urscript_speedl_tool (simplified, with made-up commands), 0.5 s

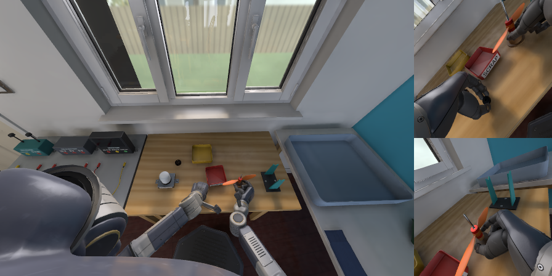R 180 745 291, -24 53 81, 96 0 29, 19, tips 15 23 125, 15 70 126, 7 43 74, -10 40 66, -22 40 59. L -19 772 230, 0 100 -1, -27 -1 -96, 14, tips 15 -27 125, 24 -57 125, 6 -56 125, -10 -40 64, -21 -39 58. Base. Camera 786, 0 78 63, 100 0 0

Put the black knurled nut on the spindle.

right: speedl(in_tool([0.000, 0.000, 0.001, 0.00, 0.00, 0.00]), a=5)
right: rq_move(205)
right: set_thumb([0.000, 0.000, 0.000])
right: set_index([0.000, 0.000, 0.000])
right: set_middle([0.000, 0.000, 0.000])
right: set_ring([0.000, 0.000, 0.000])
right: set_little([0.000, 0.000, 0.000])
left: speedl(in_tool([0.022, -0.021, -0.103, 0.01, 0.15, -0.03]), a=5)
left: rq_move(255)
left: set_thumb([0.000, -0.004, -0.001])
left: set_index([0.000, 0.003, -0.001])
left: set_middle([0.000, 0.002, -0.001])
left: set_ring([0.000, 0.000, -0.009])
left: set_little([0.000, 0.000, -0.005])
set_base([0.000, 0.000, 0.000])
